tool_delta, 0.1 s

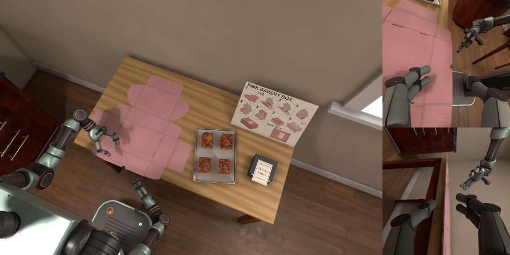R -274 1397 247, -58 6 82, -4 -100 5, 37, tips 0 -28 146, 12 26 146, -12 26 146. L -398 1310 413, 56 68 -48, -36 -33 -87, 59, tips 0 39 146, 12 -37 147, -12 -37 147. Base. Camera 2208, 0 93 37, 100 -1 0

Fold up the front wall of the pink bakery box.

R499496501501500501499t500500500i500500501m500500501 L500500500500500500501i500500500m500500500 B500500500
